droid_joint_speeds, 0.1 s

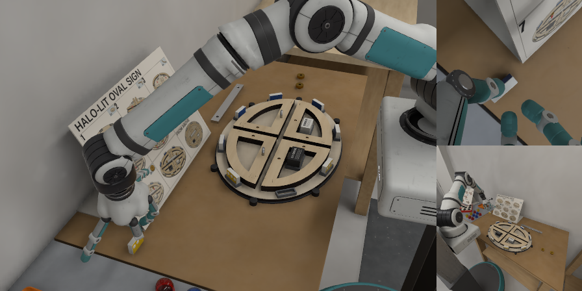R joints -31 56 72 -21 59 -126, 651 262 83, 8 -30 -95, -97 18 -14, 26, tips 0 -21 146, 112 -36 129, 12 17 146, -12 17 146, -112 -36 129. Torso joints 763. Base. Camera 292 849 786, 22 -77 -60, -96 -27 -1

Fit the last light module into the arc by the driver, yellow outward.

[-0.01, 0.11, 0.01, -0.09, -0.14, -0.08, 0.83, 0.000, 0.000, 0.000, 0.000, 0.000, 0.000, 0.000, 0.000, 0.000, 0.000, 0.000, 0.000, 0.000, 0.000, 0.000, 0.000, 0.000, 0.000, 0.00]
